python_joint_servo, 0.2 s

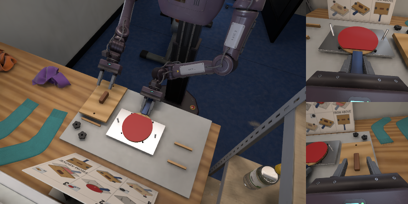R joints -37 27 -4 117 4 -23 -157, 440 -273 113, 84 3 -54, 4 -100 0, 55. L joints 30 7 -109 71 67 -57 -130, 451 -37 33, 86 1 -50, 1 -100 0, 31. Torso joints 892. Base. Camera 902 170 910, -50 -19 -84, -40 92 3
right.servo_j([-0.641, 0.464, -0.066, 2.045, 0.076, -0.395, -2.735])
right.gripper.move(0.055)
left.servo_j([0.529, 0.118, -1.903, 1.233, 1.166, -0.999, -2.274])
left.gripper.move(0.031)
torso.move(0.892)
base.move(0.000, 0.000, 0.000)

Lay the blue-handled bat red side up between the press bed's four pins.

left.servo_j([0.529, 0.118, -1.905, 1.231, 1.169, -0.997, -2.274])
left.gripper.move(0.060)
